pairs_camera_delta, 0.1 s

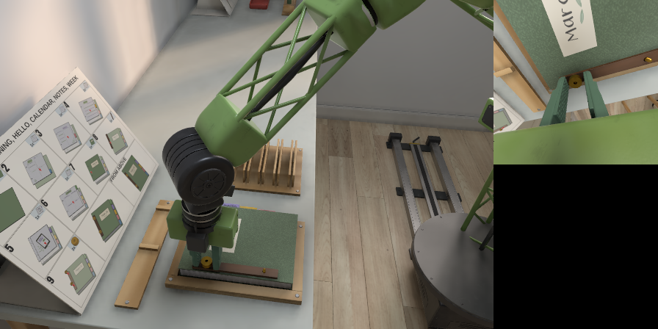R -74 187 739, -1 77 64, 98 13 -15, 28. Base. Camera 659, 1 -77 -64

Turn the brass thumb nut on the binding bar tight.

position x=+0 y=+0 z=+0 rotation rx=+0.1 ry=-16.5 rz=-13.8 | base forward=+0 left=+0 turn_left=+0.0
